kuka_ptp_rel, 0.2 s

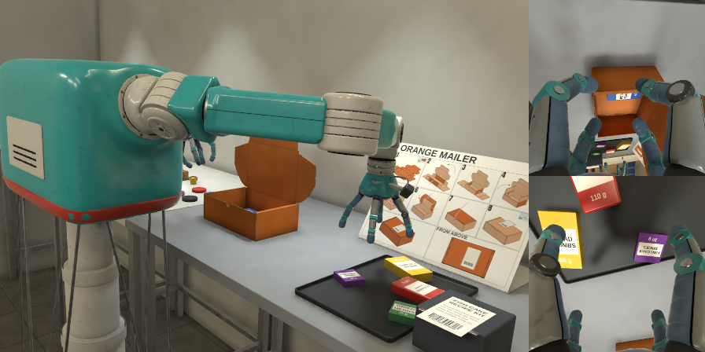R joints 47 82 -52 97 89 -82 -90, 434 -471 122, 1 1 -100, -42 91 0, 126, tips 0 -72 123, 73 0 123, 0 73 123, -73 0 123. L joints 45 44 -29 110 73 -97 -79, 454 183 166, 13 -34 -93, 73 66 -15, 56, tips 0 35 123, 35 0 123, 0 -35 123, -35 0 123. Torso joints 509. Base. Camera -454 -991 448, 70 68 -21, 71 -71 4

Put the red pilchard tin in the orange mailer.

R: PTP_REL {A1 -1.03, A2 2.56, A3 -1.30, A4 -5.58, A5 1.88, A6 2.18, A7 -13.88}
L: GRIP(56.6)
